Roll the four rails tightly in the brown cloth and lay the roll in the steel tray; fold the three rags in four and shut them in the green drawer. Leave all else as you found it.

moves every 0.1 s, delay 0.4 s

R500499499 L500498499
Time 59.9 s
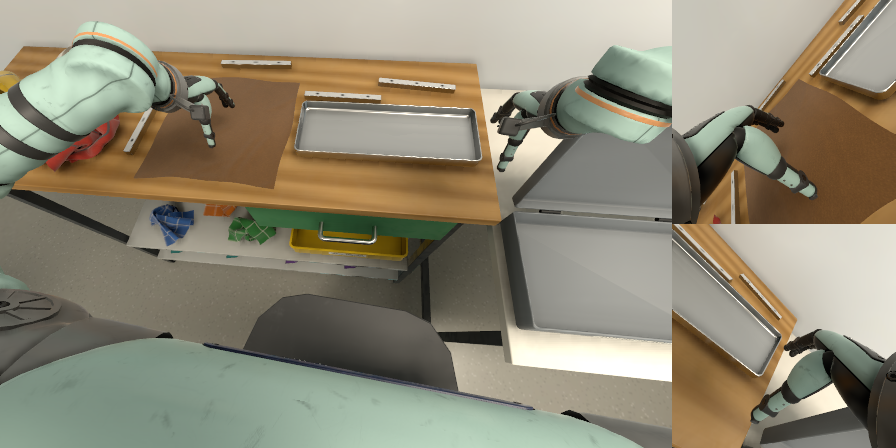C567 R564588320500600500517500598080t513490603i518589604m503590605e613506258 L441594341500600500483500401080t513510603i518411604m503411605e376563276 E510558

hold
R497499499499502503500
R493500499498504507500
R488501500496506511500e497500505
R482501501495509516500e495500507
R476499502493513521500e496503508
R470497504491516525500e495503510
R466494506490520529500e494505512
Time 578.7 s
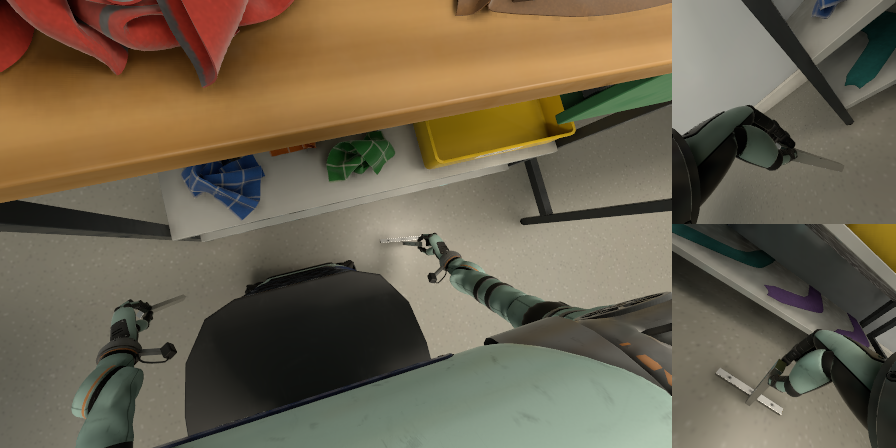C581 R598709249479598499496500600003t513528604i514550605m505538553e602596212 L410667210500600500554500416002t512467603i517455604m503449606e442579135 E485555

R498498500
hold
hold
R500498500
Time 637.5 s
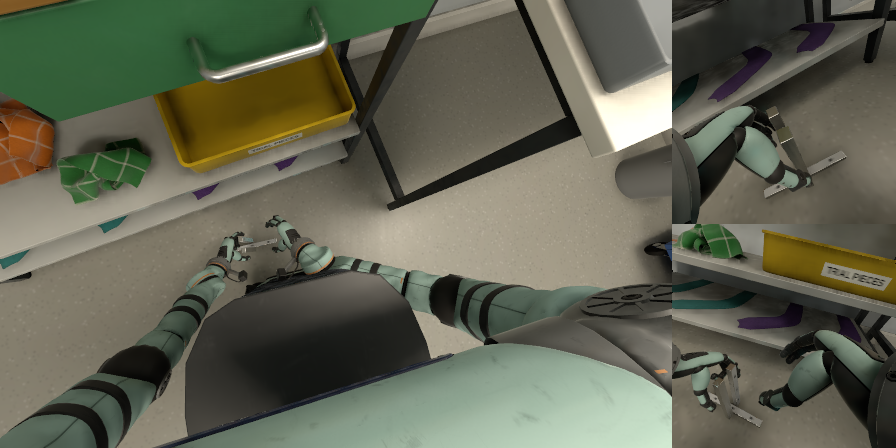C581 R478686254447584488478500597054t512506604i518573605m504573605e568610222 L453720248543590505527493404044t513500604i513422605m505463562e437611199 E485555

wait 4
L500497500
hold
hold
hold
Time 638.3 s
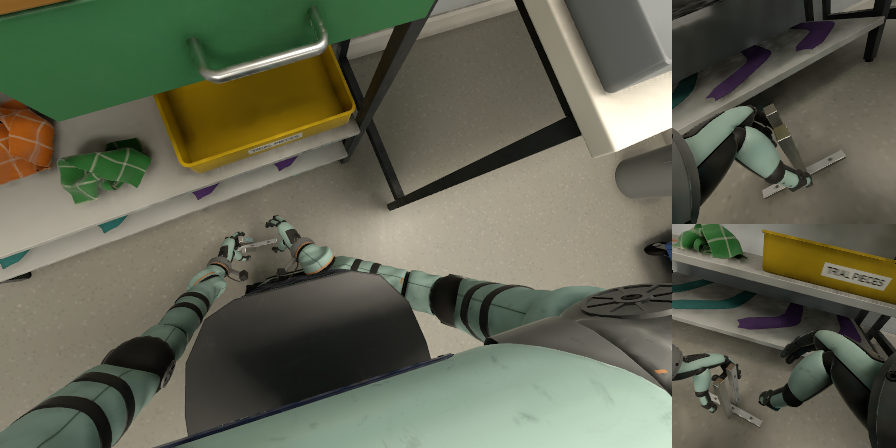C581 R478686254447584488478500597054t512506604i518573605m504573605e568610222 L453720248543590505527493404044t513500604i513422605m505463562e438611201 E485555

Lt500498500i500501500
L500498501t500494501i500505501
Lt500497500i500503500
Lt500498500
Lt500495500i500505500m500500499
Lt500501500i500499500m500500501
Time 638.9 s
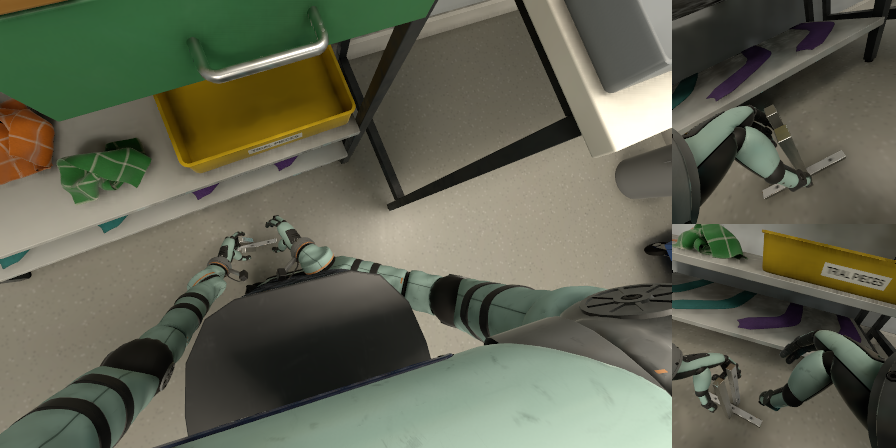C581 R478686254447584488478500597054t512506604i518573605m504573605e568610222 L453720248543590505527493404043t513499604i513423605m505463562e437611200 E485555

Lt500496500i500505500m500500499
Lt500499500i500501500m500500501
Lt500498500i500502500
Lt500492500i500507500m500500498
Lt499500500i500500499m500500501
Lt500496500i500505500m500500499
Lt500502500i500498500m500500501
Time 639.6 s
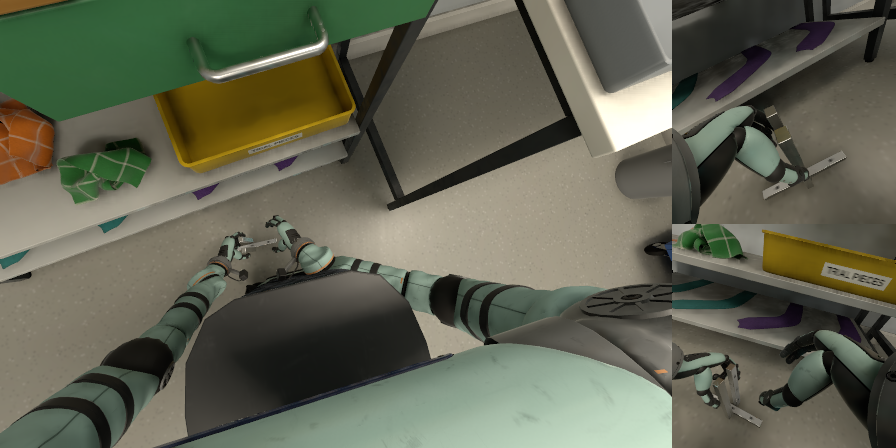C581 R478686254447584488478500597054t512506604i518573605m504573605e568610222 L453720248543590505527493404034t513493605i513429606m505463562e437611200 E485555

Li500501500
Lt500499500i500499500
Lt500498500i500501500
Lt500496500i500504500
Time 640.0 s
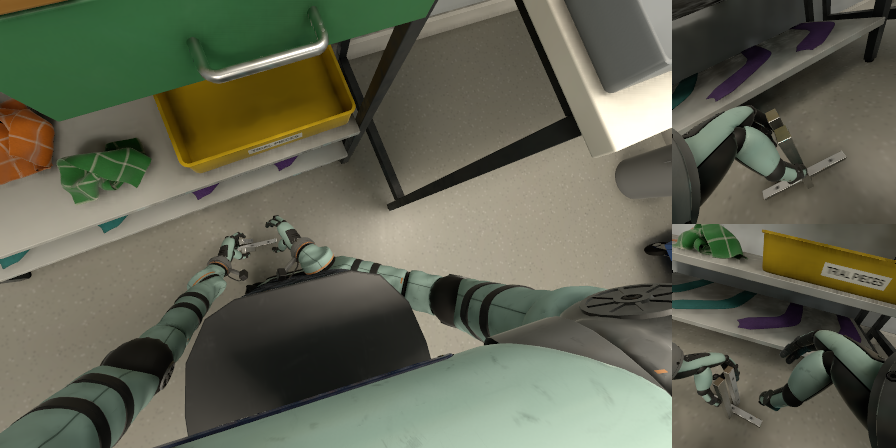C581 R478686254447584488478500597054t512506604i518573605m504573605e568610222 L453720248543590505527493404029t513490605i513432605m505463562e437611200 E485555

Lt501492499i501508499m500500498
Lt501488498i501512498m500500497
Lt501491499i501508499
Lt499501501i499498501m500500502
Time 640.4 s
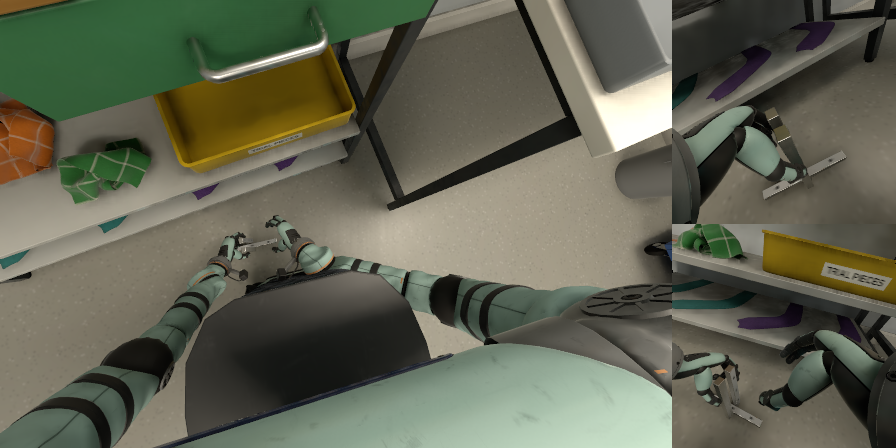C581 R478686254447584488478500597054t512506604i518573605m504573605e568610222 L453720248543590505527493404029t513490605i513432605m505463562e437611200 E485555

Lt499502501
Lt500498500i500502500m500500502
Lt500499500i500501500m500500501
Lt500497500i500503500
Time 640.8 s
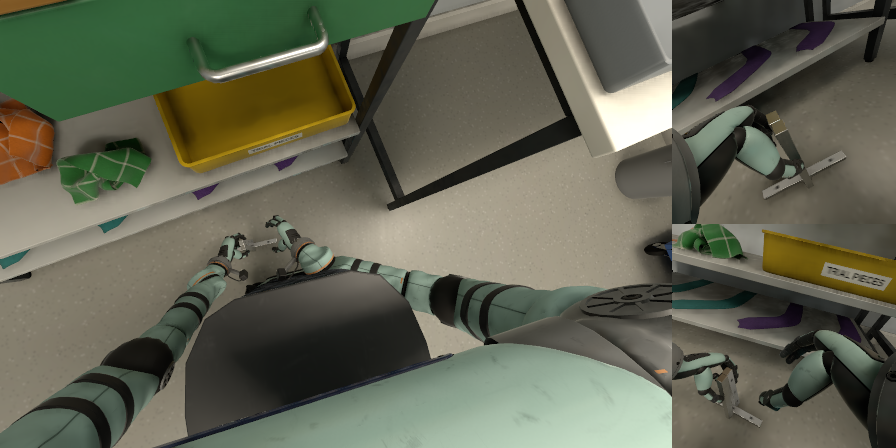C581 R478686254447584488478500597054t512506604i518573605m504573605e568610222 L453720248543590505527493404020t513484604i513438605m505463560e437611200 E485555

Lt500493499i500506499m500500499
Lt500489498i501511498m500500497
Lt501488497i502512497
Lt501488497m500500497
Lt501487497i501513497m500500497
hold
Lm500500497
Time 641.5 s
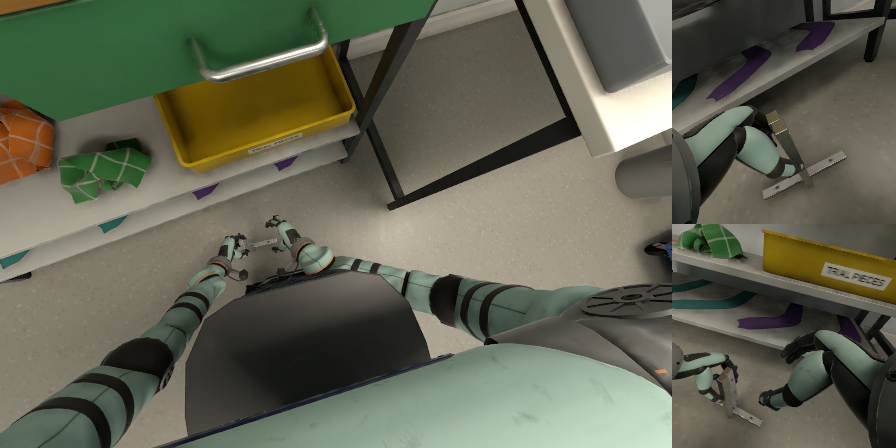C581 R478686254447584488478500597054t512506604i518573605m504573605e568610222 L453720248543590505527493404019t513483605i512439605m505463561e437611200 E485555

hold
Lm500500497
hold
Lm500499498
hold
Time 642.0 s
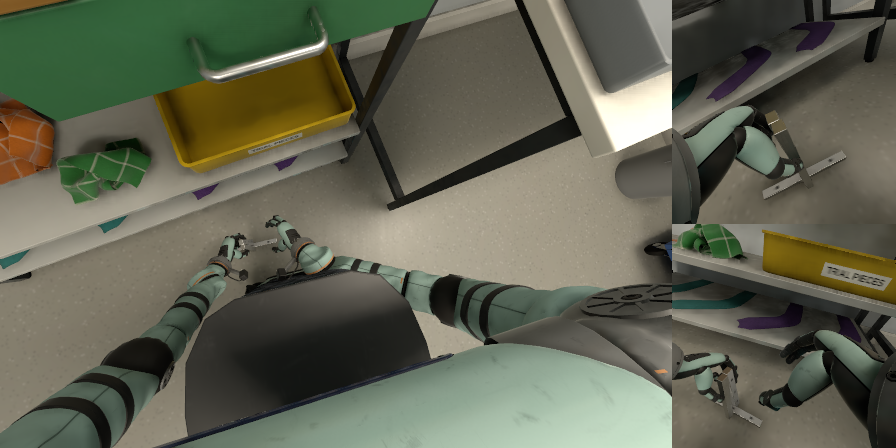C581 R478686254447584488478500597054t512506604i518573605m504573605e568610222 L453720248543590505527493404018t512482604i512439605m505463556e437611200 E485555

Lm500499499
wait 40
Lt502483496i503516496
Lt502478494i503522494
Lt502477493i503523493
Li503523493
Lt503477493
hold
Lt502482495i503518495m500500499
Lt502478494i503521494
Li503522493
Lt502477493i503523493
Lt503477493
hold
Lt502482495i503518495
Lt503478494i504521494
Lt503477493i504522493
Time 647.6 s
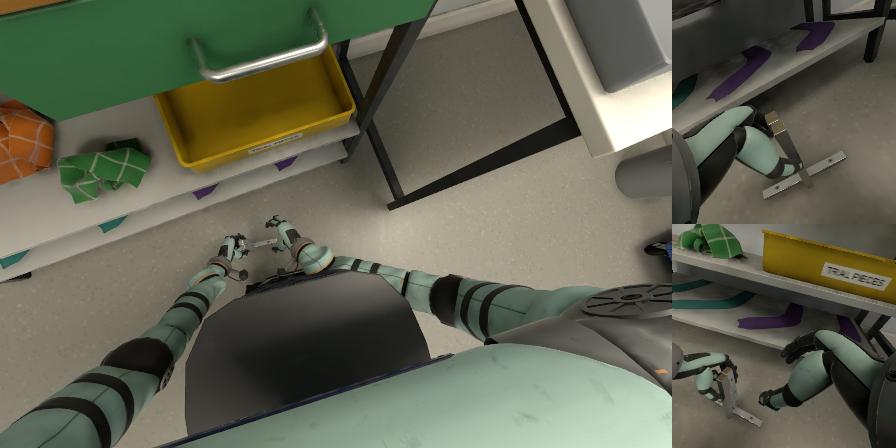C581 R478686254447584488478500597054t512506604i518573605m504573605e568610222 L453720248543590505527493404018t513482604i513439605m505462552e437611200 E485555

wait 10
Li503523493
hold
Li502523493
hold
hold
Lt503477493
hold
hold
hold
hold
hold
hold
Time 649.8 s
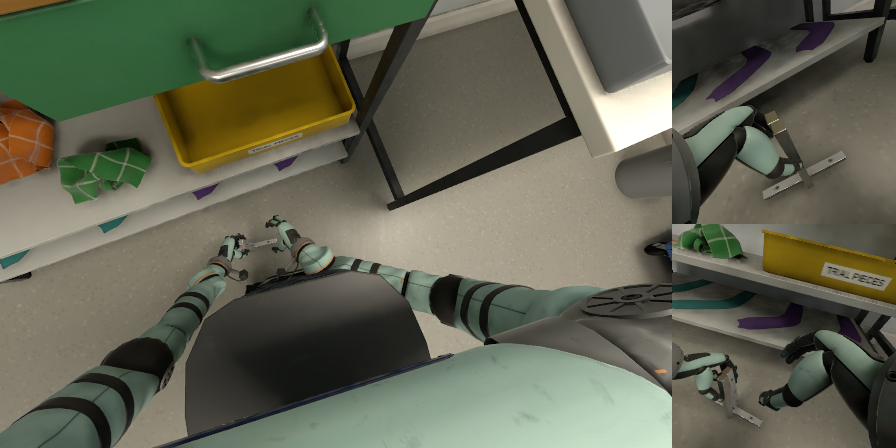C581 R478686254447584488478500597054t512506604i518573605m504573605e568610222 L453720248543590505527493404018t512481604i512439605m505462552e437611200 E485555

hold
hold
hold
hold
hold
hold
Li504523493
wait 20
Lm500500501
Lt504468488i505532487
Lt504467487i505533486
Lt504466486i505534485
Lt505465486
Lt505466486
Lt504468488i504532487
Lt503470489i503530488
Lt503474491i503526491m500500499
Lt504471489i504529489
Lt504469488i503531487
Lt504466486i504533485
L499499499t504467487i506532487
Lt504468488i506531488
Lt504469488i505530488
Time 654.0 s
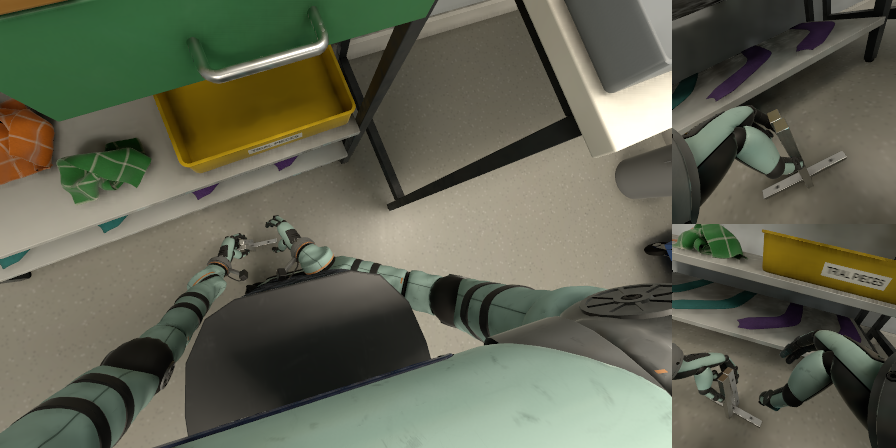C581 R478686254447584488478500597054t512506604i518573605m504573605e568610222 L453720248543590505527493404018t513481604i512440605m505462552e437611200 E485555

Lt503469489
Lt503472490i505527490
Lt503467487i505532487
L501498500t503466486i504533485
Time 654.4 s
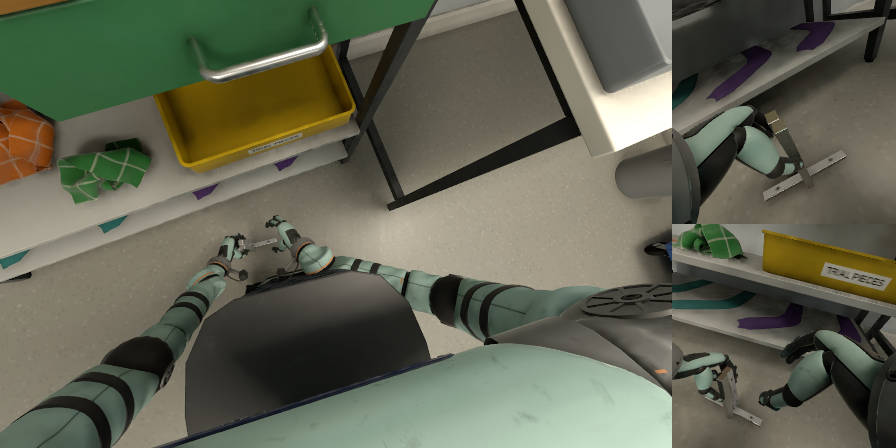C581 R478686254447584488478500597054t512506604i518573605m504573605e568610222 L453720248543590505527493404017t513481604i512440605m505462552e437611201 E485555

Li502534485
hold
Lt506466486
hold
hold
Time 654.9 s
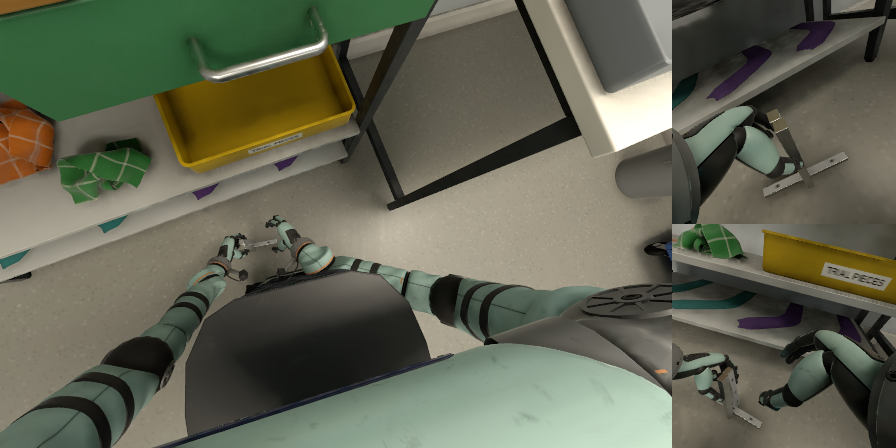C581 R478686254447584488478500597054t512506604i518573605m504573605e568610222 L453720248543590505527493404017t513481604i514440605m505462552e437611201 E485555

hold
hold
hold
Lm500500501
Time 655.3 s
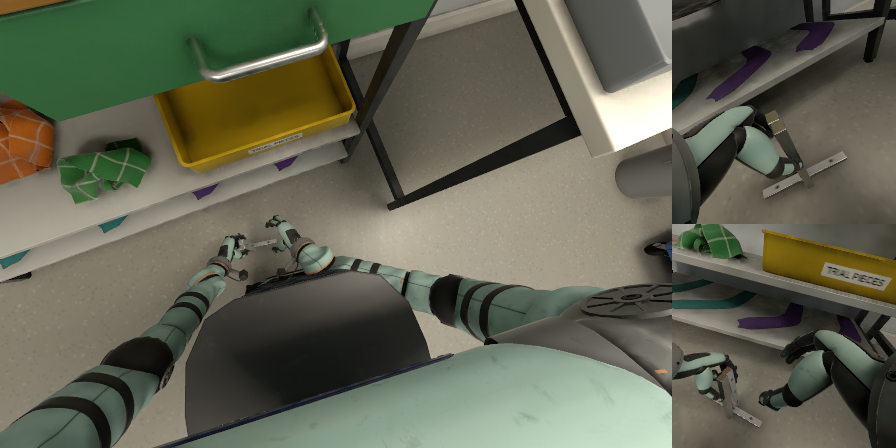C581 R478686254447584488478500597054t512506604i518573605m504573605e568610222 L453720248543590505527493404017t513481604i512440605m505462552e437611201 E485555

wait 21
Lt505466486
hold
hold
hold
hold
hold
hold
hold
hold
hold
hold
hold
hold
hold
hold
hold
hold
hold
hold
L500497499t504472490i504528490m500500499
L500495499t505467487i506532487
L500493501t504466486i502534485
L500492501t508466486i496533484
L500491500t510466486
L500491500
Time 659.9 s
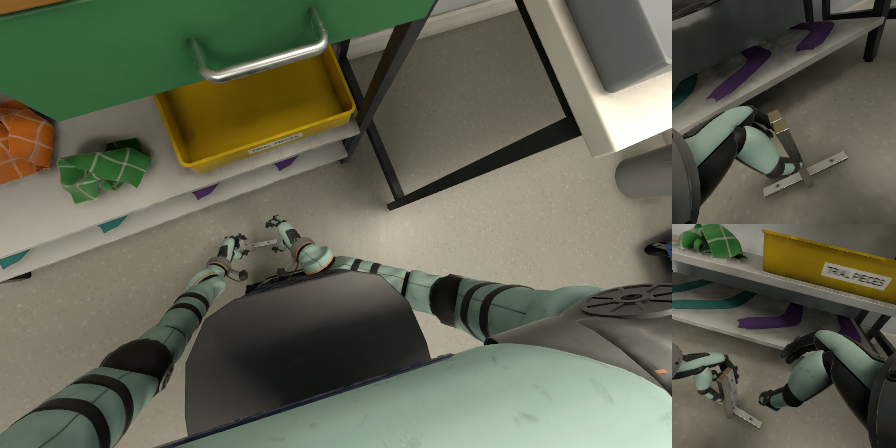C581 R478686254447584488478500597054t512506604i518573605m504573605e568610222 L453720248542590505527492404017t513481604i521441606m505462553e437611200 E485555

L500494500501500500500i504533485
hold
L500497499
hold
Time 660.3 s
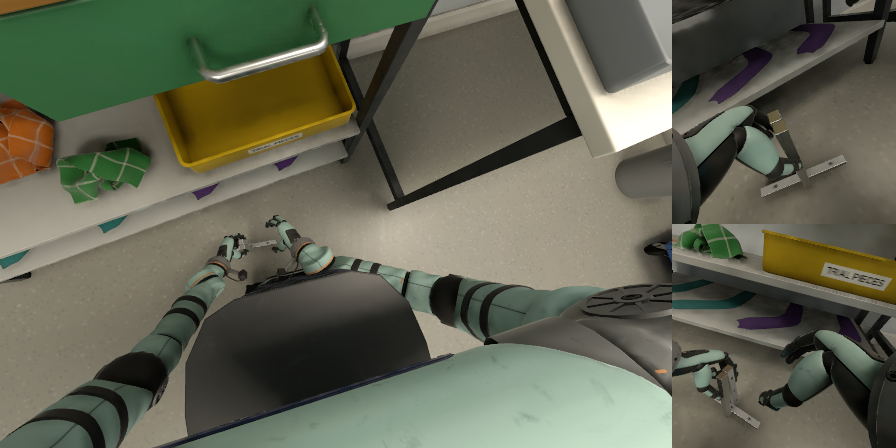C581 R478686254447584488478500597054t512506604i518573605m504573605e568610222 L453718248543590505527492404017t512481604i514440605m505462552e435611195 E485555

Lm500500501
hold
hold
hold
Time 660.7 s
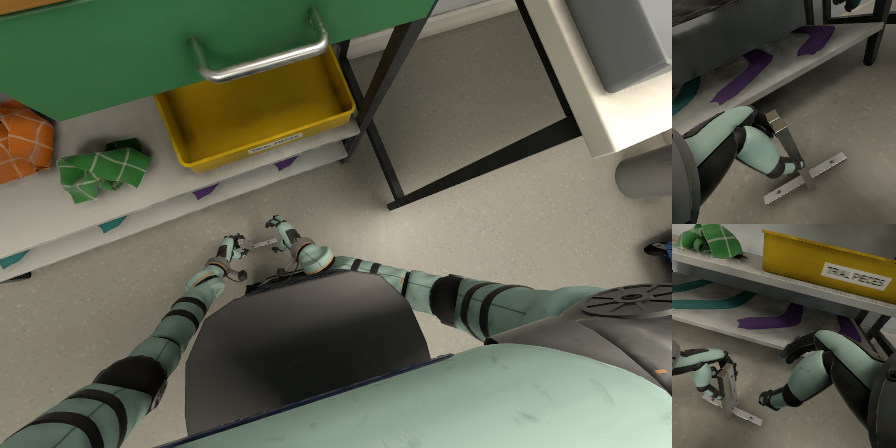C581 R478686254447584488478500597054t512506604i518573605m504573605e568610222 L453717248543590506527493404017t514481605i512440605m505462552e435610194 E485555

hold
hold
hold
Lt504465485
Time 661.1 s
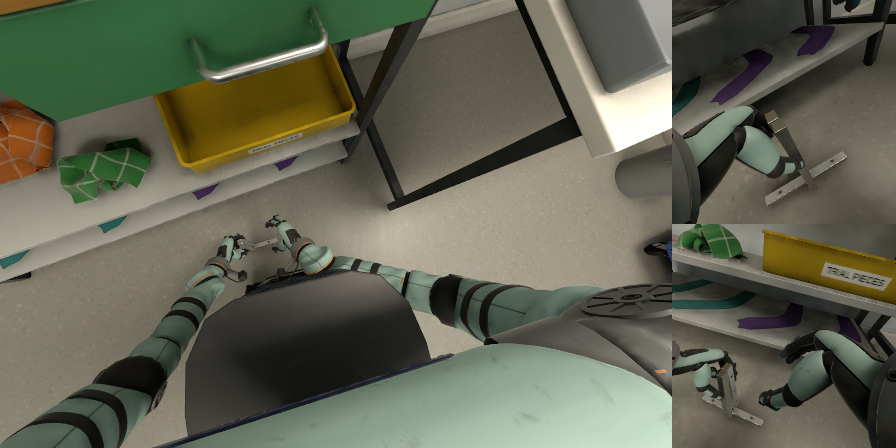C581 R478686254447584488478500597054t512506604i518573605m504573605e568610222 L453717248543590506527493404017t514481605i512440605m505462553e435610193 E485555

hold
hold
hold
Lt503465486
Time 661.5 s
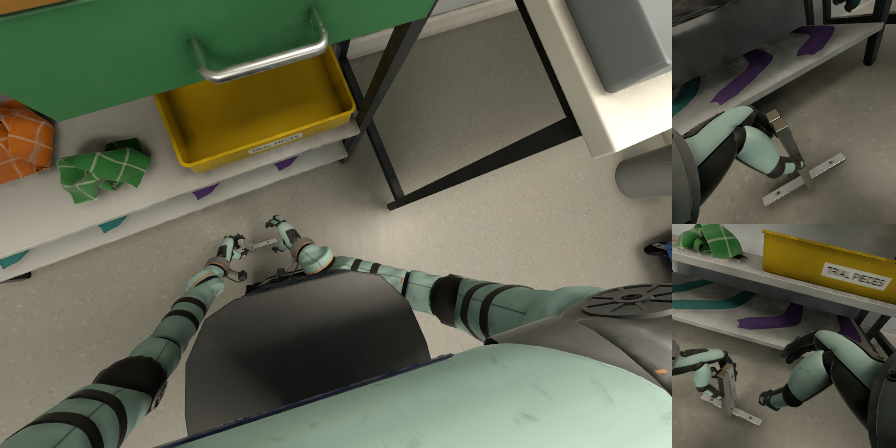C581 R478686254447584488478500597054t512506604i518573605m504573605e568610222 L453717248543590506527493404017t514481605i512440605m505462553e435610194 E485555

hold
hold
hold
hold
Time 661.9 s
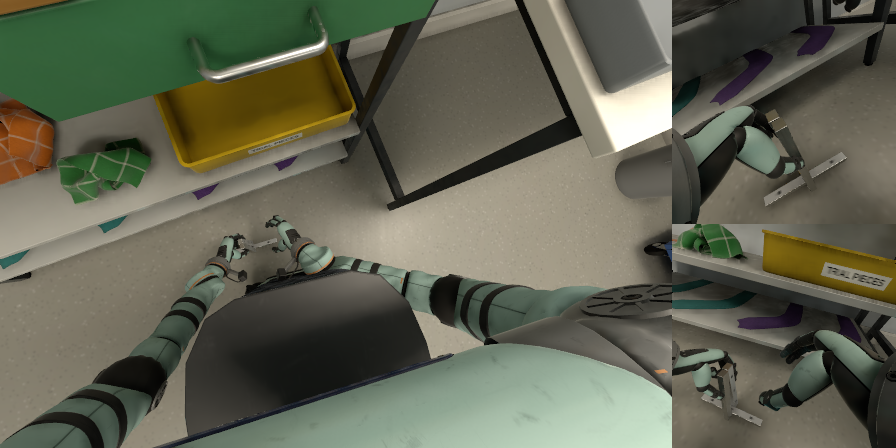C581 R478686254447584488478500597054t512506604i518573605m504573605e568610222 L453717248543590506527493404017t514481604i512440605m505462553e435610194 E485555

hold
hold
hold
hold
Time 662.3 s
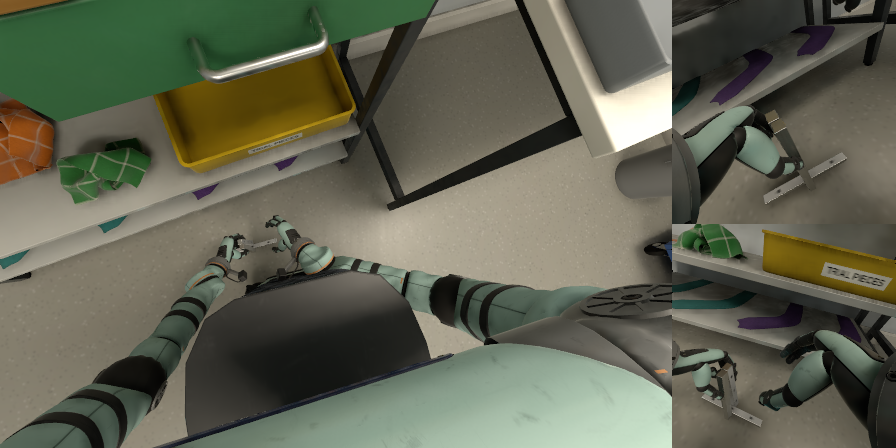C581 R478686254447584488478500597054t512506604i518573605m504573605e568610222 L453717248543590506527493404017t513481605i512440605m505462553e435610194 E485555

hold
hold
hold
Rt500501500i500499500m500499500 L500493500
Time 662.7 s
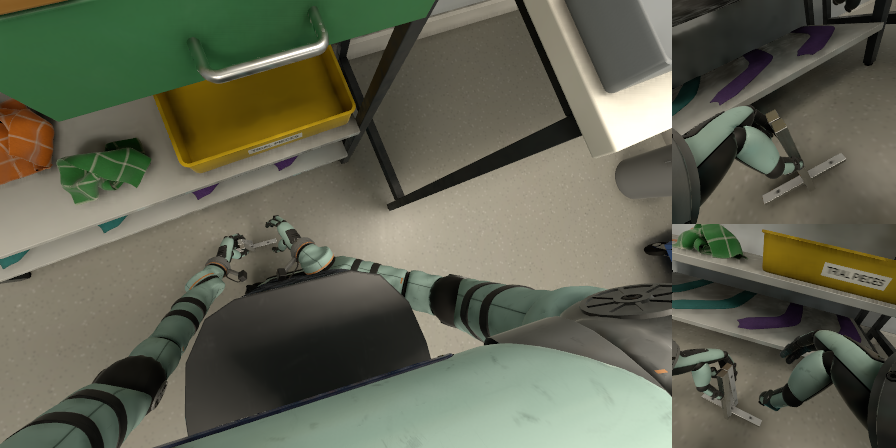C581 R478686254447584488478500597054t512506604i518573605m504573605e568610222 L453717248543590506527493404017t513481605i512440605m505462553e435610194 E485555

Rt500505500i500497500m500498500 L500488500
Rt500502500i500498500 L500483500
Rt500506500i500497500m500498500 L499478500
Rt501515498i500491499m500494499 L499471500
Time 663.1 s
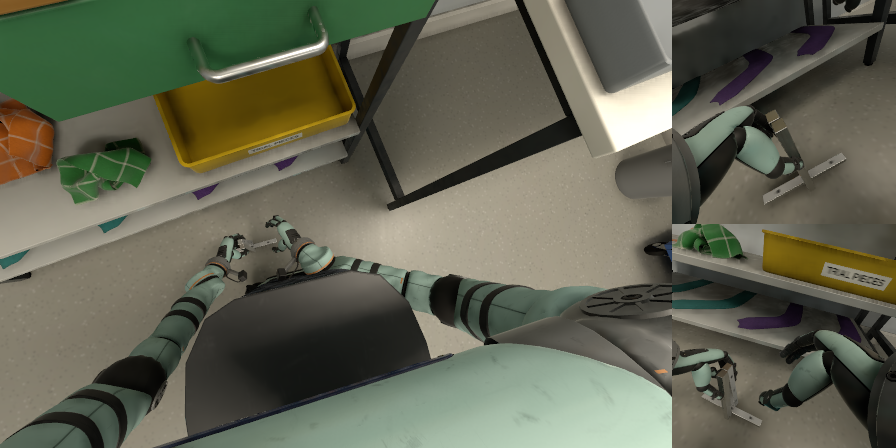C581 R478686254447584488478500597054t512506604i518573605m504573605e568610222 L453717248543590506527493404017t513481605i512440605m505462553e435610194 E485555

Rt500501500i500499500m500499500 L500465499
Ri500501500m500499500 L501460499
Rt500494500i500502500m500499500 L501456500
Rt500497500m500499500 L501454500e476485480
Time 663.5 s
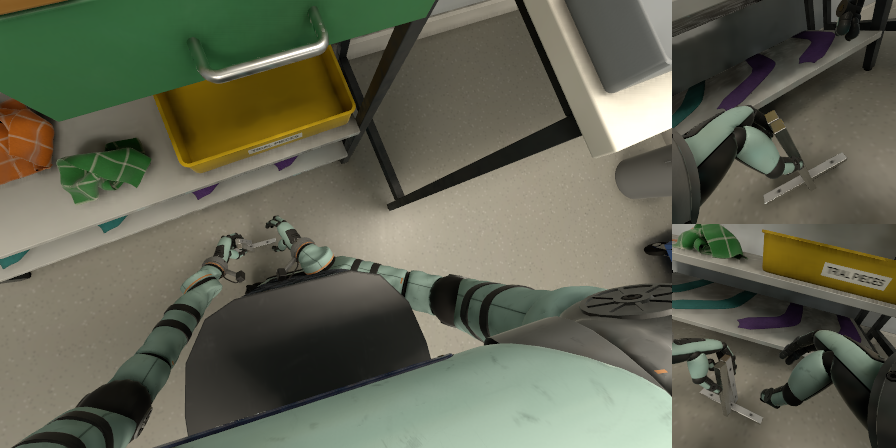C581 R478686254447584488478500597043t513513604i518569605m504570605e568610222 L453708248542590505527493404017t513481605i512440605m505462553e429608182 E485555

R499499500t500501500i500498500m500498500 L500454500
R495501499t500505500i500497500 L500456501
R492503498t500501500i500499500e490502506 L501461500
R494502498e495502515 L501475500
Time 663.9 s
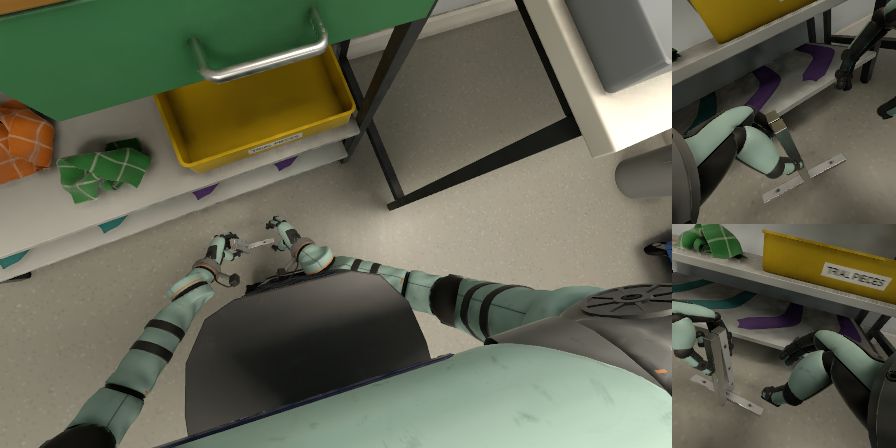C581 R478686254447584488478500597044t513511604i518568605m504568605e568610222 L453690248542591505527493404017t513481605i512440605m505462553e420602171 E485555

Re500500522
R500498500e501499525
R498499499t500502500i500498500e497499520 L500490500t504466486
R493502498t501509500i500494500m500497500 L500478500
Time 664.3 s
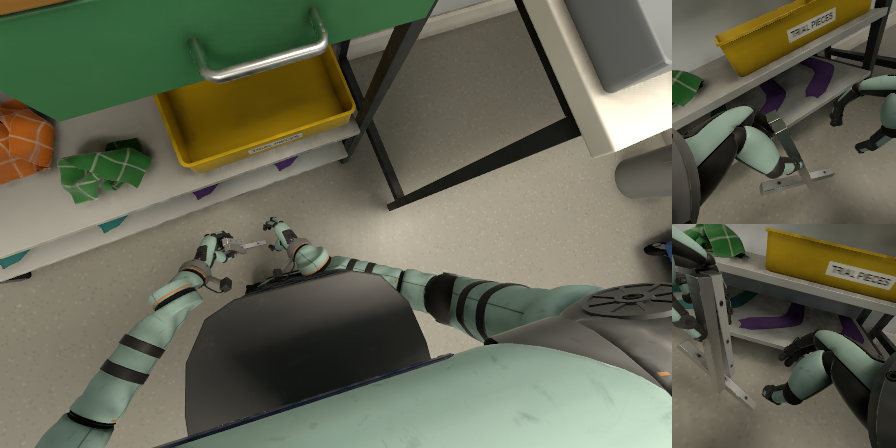C581 R476687253447584488478500597040t513514604i518566605m504567605e565611223 L453676248542590505527493404017t513481605i512440605m505462553e414598166 E485555

R489504497t500502500i500499500m500499500 L500472500
R488504497t501511498i500493499m500495499 L499475500
R489504497t499498500i500499500m500498500 L500480499
R489504497t500502500i500497500m500499500 L500485500
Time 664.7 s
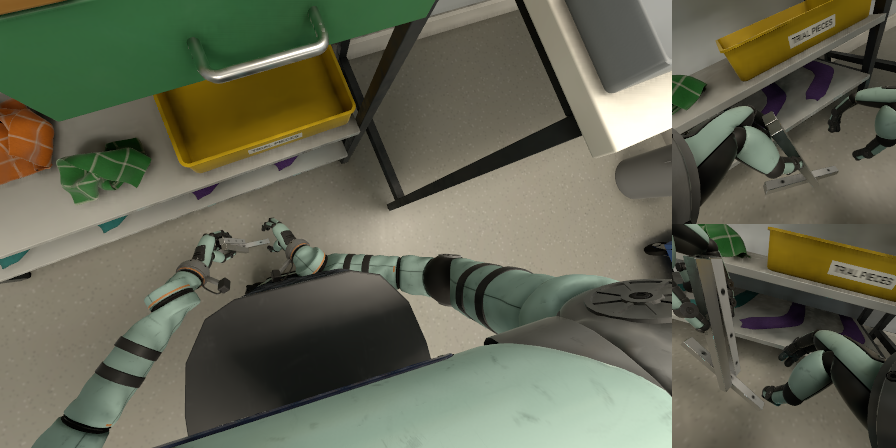C581 R475688253447584488478500598040t513513604i518566605m504567605e565610231 L453673248543590506527493404017t513481605i512440605m505462553e413597165 E485555

R488504497t500507499i500495499m500498500 L500489500
R488504497t500498500i500501500m500499500
R492502498
R497500499t499494501i500503501
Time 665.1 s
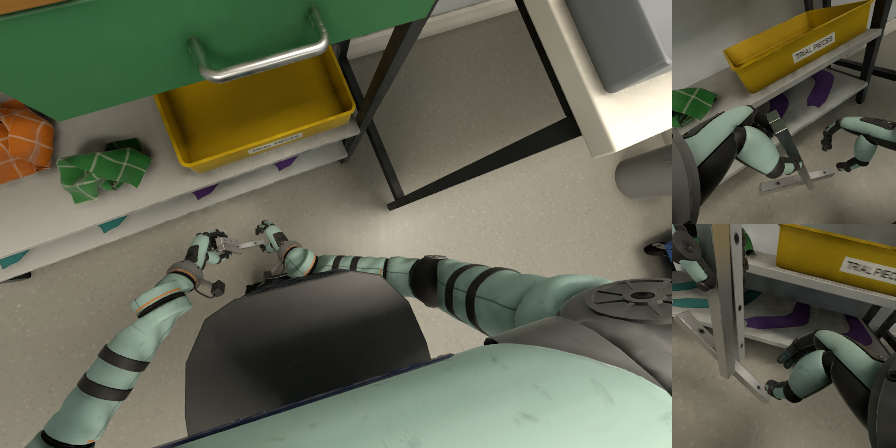C581 R470690252447584488478500597030t513520604i518561605m504563605e559611231 L453664248543590506527493404017t513481605i512440605m505462553e411594162 E485555

hold
Li506533485
Rt500504500i500496500m500496500
hold
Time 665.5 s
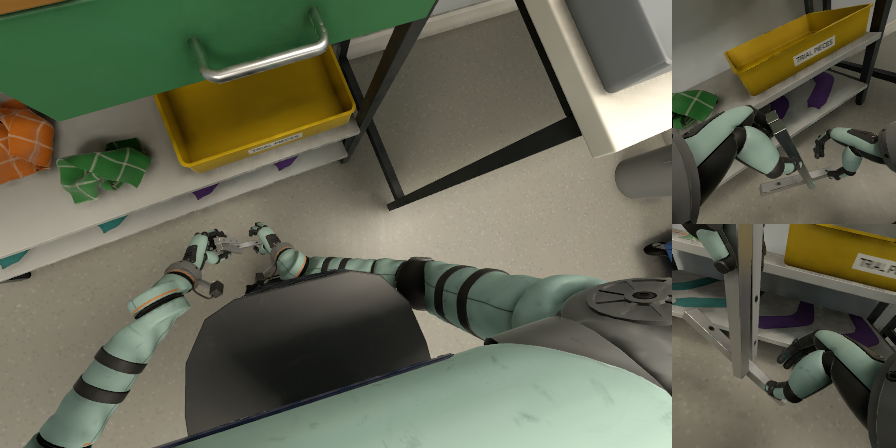C581 R465693251447584488478500598031t513518604i518561605m504562605e552610230 L453663248543590506527493404017t512481604i512440605m505462553e410593162 E485555

Ri500498500m500500501
Rt501513497i500492498m500497499
Rt500503500i500495500m500496500
Rt500502500
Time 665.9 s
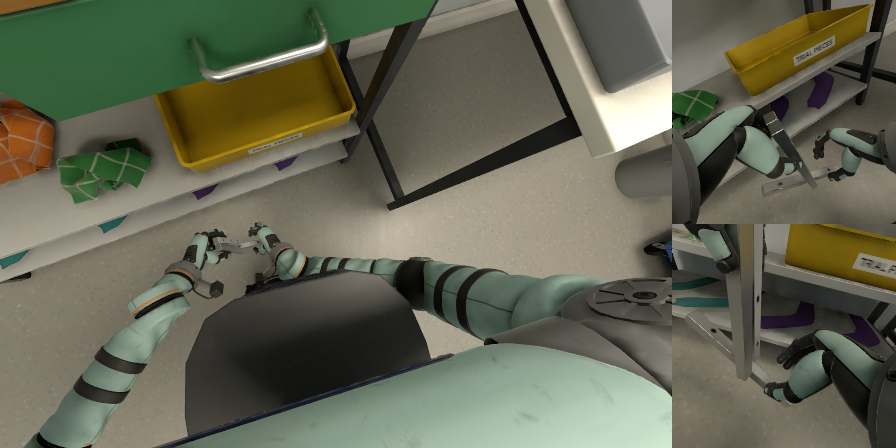C581 R465693251447584488478500597029t513519604i518560605m504560605e551610230 L453663248543590506527493404017t513481604i512440605m505462553e410593162 E485555

Rt499499502i500498501m500496501
Rt500501501i500496500m500496500
Rt500503500i500495500m500495500
Rt500505500i500495500m500495500
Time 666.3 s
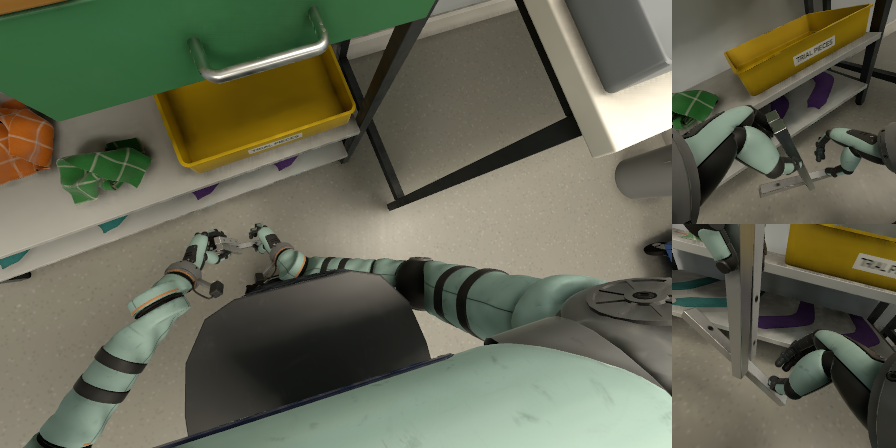C581 R465693251447584488478500597016t513525604i518553605m504556605e552610230 L453663248543590506527493404017t512481604i512440605m505462553e410593162 E485555

Rt500505500i500495500m500495500
Rt500504500i500495500m500495500
Rt500505500i500494500m500495500
Rt500505500m500495500
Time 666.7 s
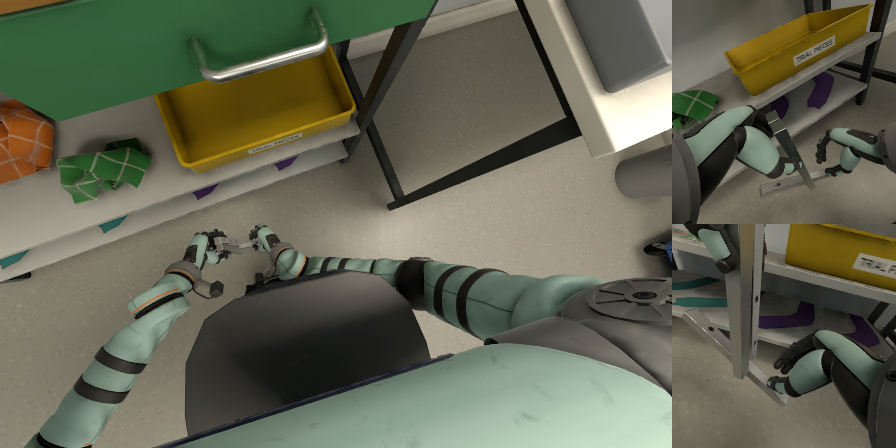C581 R465693251447584488478500597010t513527604i518549605m504551605e552610230 L453663248543590506527493404017t513481604i512440605m505462553e410593162 E485555

Rt500505500m500495500 Lt504466486
Rt500506498i500495498m500498499
Rt502518493i499487495m500494497
Rt502521490i498486493m500493496
